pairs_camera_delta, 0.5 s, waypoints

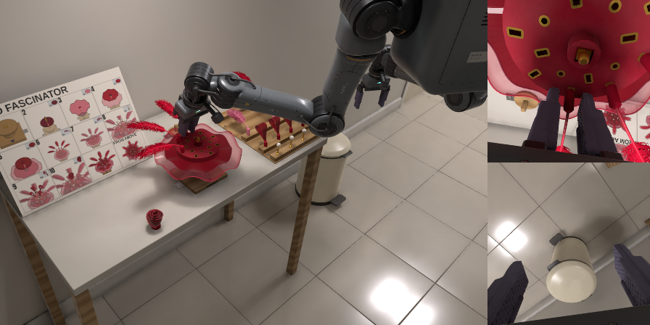R 496 -232 1716, -5 77 63, -97 10 -21, 94. L -172 -100 1305, -27 58 77, -72 42 -56, 22. Base. Camera 1703, 5 -77 -63

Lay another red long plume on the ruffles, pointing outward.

L: position x=+4 y=-41 z=-26 rotation rx=+1.3 ry=-2.3 rz=+2.9 | base forward=+0 left=+0 turn_left=+0.0
